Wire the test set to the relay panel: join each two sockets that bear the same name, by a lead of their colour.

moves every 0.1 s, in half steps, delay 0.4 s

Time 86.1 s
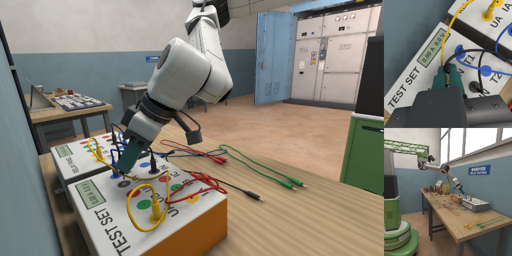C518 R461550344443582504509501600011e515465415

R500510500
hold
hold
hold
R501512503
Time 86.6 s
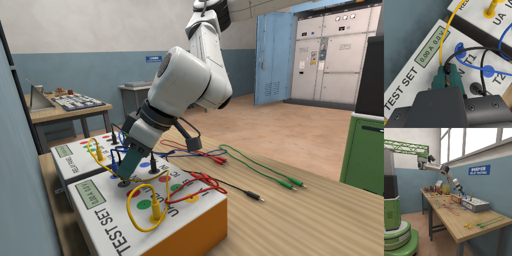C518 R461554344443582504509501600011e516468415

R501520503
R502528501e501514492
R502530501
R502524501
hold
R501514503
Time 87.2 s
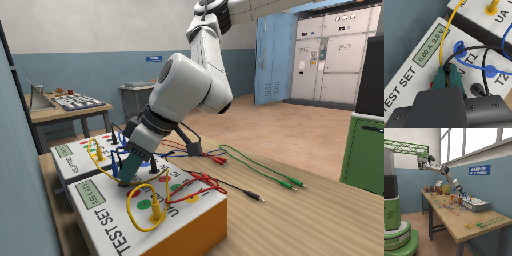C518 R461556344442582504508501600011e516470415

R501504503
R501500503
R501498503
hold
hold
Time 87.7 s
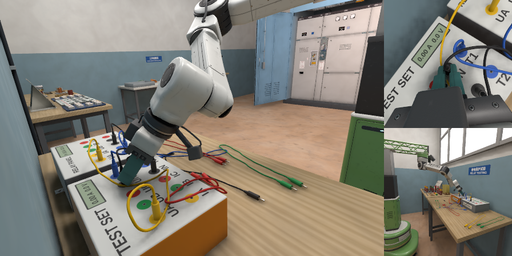C518 R461557344441581505508500600011e516471414

hold
R499500502500500500511
R499502502
hold
hold
hold
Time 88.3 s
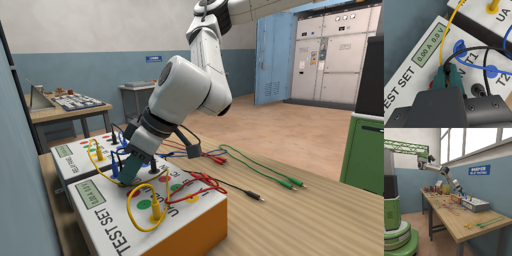C518 R461557344443582504508501600011e516471415

hold
R501500498
hold
hold
R513472498e496476505
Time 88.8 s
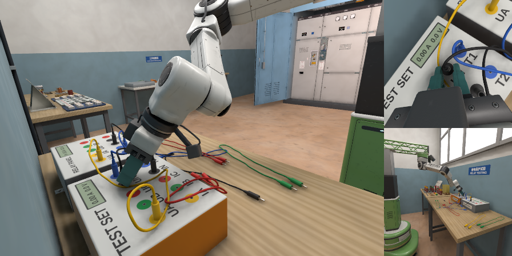C518 R461557344443582504508501600022e516471415

R526442499e495456513
R525410500e496440518
R522394504499502497500e497428520
R528390510495506485500e503422533
R542398519488510473500
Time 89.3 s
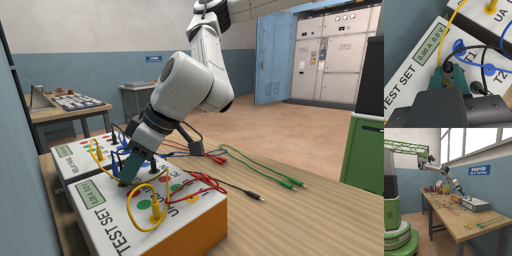C518 R462553344443582504508501600022e516469415

R558424529483516464500e522440557
R572458536479518457500e527462561
R581488541479518452500e533490569
R584510545477518452500e537510570
R585530543477520452500e540528573
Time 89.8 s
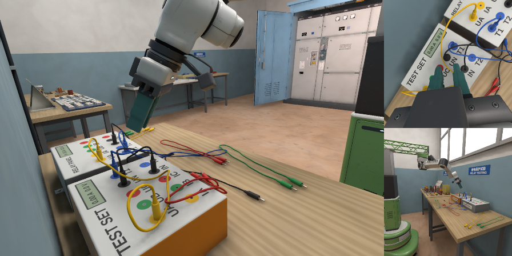C518 R471527347454589502514505599022e517451424

R579538541477520452500e540540567
R574548537477520452500e541552559
R570554535477520452500e543560553
R567556532476520453500e545564548
R562560528476518453500
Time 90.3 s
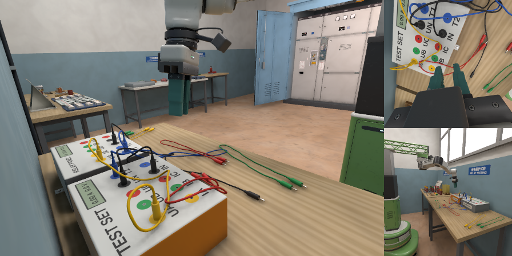C518 R492528357492599487535515593022e526449441

R557564524476518453500
R554566521477518452500
R551570518479518452500
R547570512478518454500
R547574506481516459500
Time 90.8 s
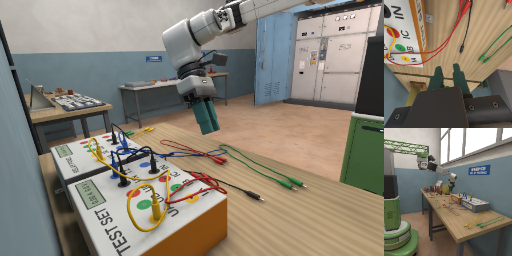C518 R510543366530589464557514581022e537465455

R545576499484514467500
R535568491492508480500
R525552490
R513528492500500500500
hold
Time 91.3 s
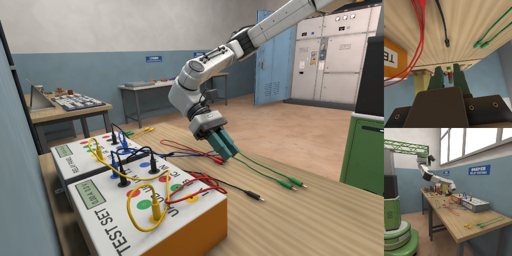C518 R523562369553562442572502569022e548488457

hold
R500500500
hold
R503506492e495500496
R510518478e494510487
R518528468498502499500e496520482
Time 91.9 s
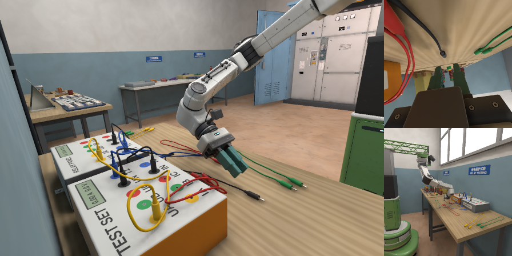C518 R528571367555557439574500567022e552497454

R522530463
R518528468
R515526476
R511522487500500500500
R506514494
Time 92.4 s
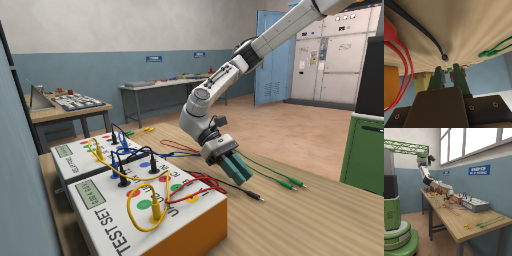C518 R530575362555557439574500567022e551499452

R503508497
hold
R500502500500500500478
hold
hold
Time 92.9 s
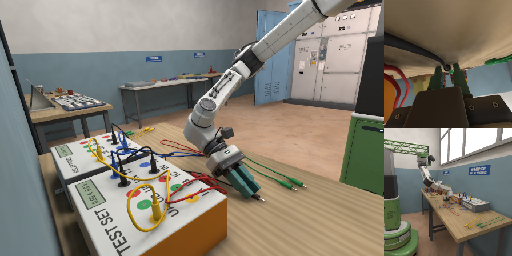C518 R533581358555556438574500567022e551504448

hold
hold
R501502498
hold
hold
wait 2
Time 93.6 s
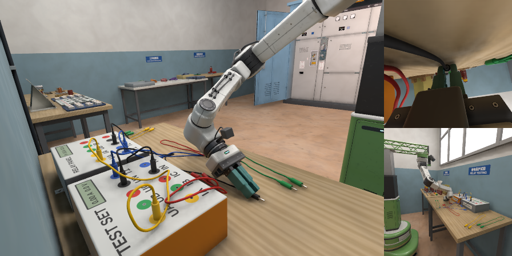C518 R533581358555556438574500567012e551504448

R494470506502498501500
R481436517503496503500
R463412538509490510500
R448410556517480517500
R435418568523472525500e449396514
R429428575527466533500
R423434579525464537500
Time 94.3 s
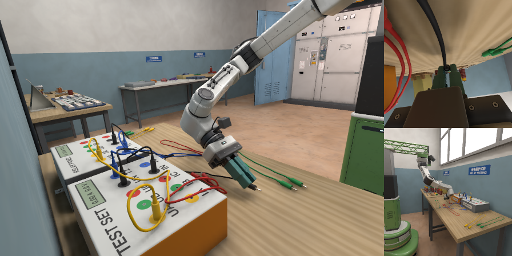C518 R530572360555559441573500568011e550500450

R420440582525462538500
R418446583522462540500e483418505
R415450584519464541500e496424511
R411452585516464544500e504430514
R409454584514464545500
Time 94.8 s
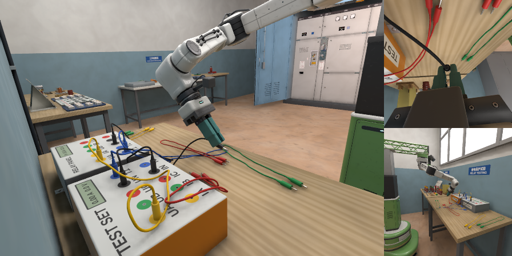C518 R512552379548583471551501586011e540475455

R407456584509464546500
R404458580507464545500e530470530
R399458575505464546500e530478528
R395460569500464547500
R388464558496462547500
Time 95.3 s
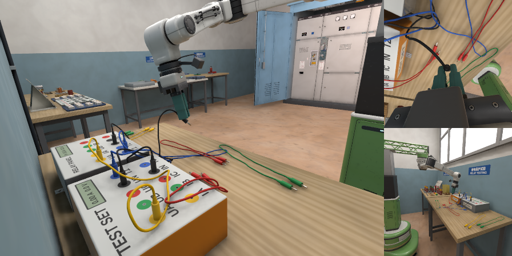C518 R489539402517598496519500598011e539456458

R380466545494464547500e512514513
R374472519492464546500
R374482498488464545500
R382514475487470538500e467558467
R397550461487478530500e457566453
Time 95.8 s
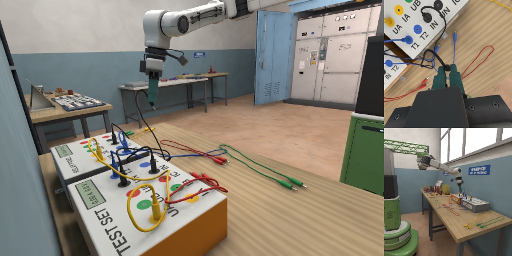C518 R461529420476597496485501599011e547452465

R426582463493486519500e460570450
R457602472497494509500e470574453
R481592483e483558464
R493574491
R499544496
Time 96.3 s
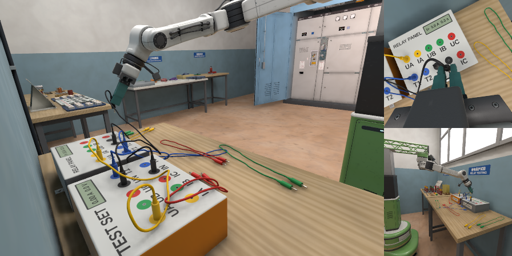C518 R431532416450584478459500591011e541463459

hold
hold
hold
R502508501
R501514503
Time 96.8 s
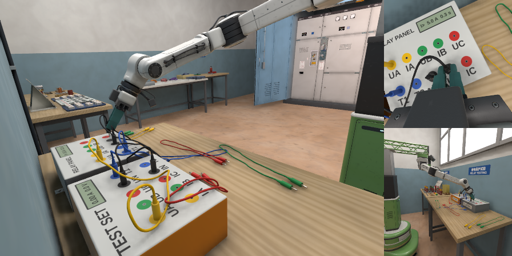C518 R427550413448582476458500591011e536476450

R499514502
R500510500
R501510498
R501512498
hold
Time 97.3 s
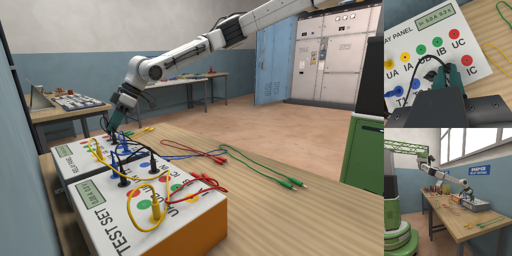C518 R427552414448582476458500591011e536478450

hold
hold
R502512501
R502522501
R502532501
R504532501
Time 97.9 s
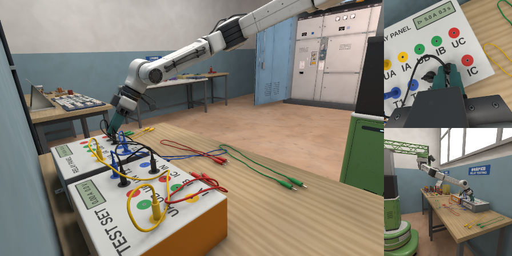C518 R427554413448582476458500591011e536479449

R504532499
hold
R504512499
R503504499
R502500501
